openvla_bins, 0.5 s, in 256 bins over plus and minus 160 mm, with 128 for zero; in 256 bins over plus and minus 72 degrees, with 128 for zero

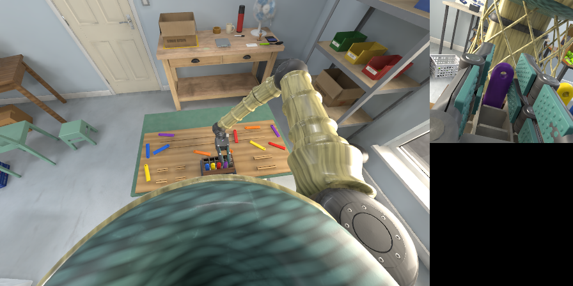R 59 99 793, 14 83 -54, -99 10 -11, 26. Base. Head -15 57. Camera 848, 0 -55 -83

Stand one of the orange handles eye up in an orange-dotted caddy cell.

128 123 121 128 128 128 60 128 128 128 128 128
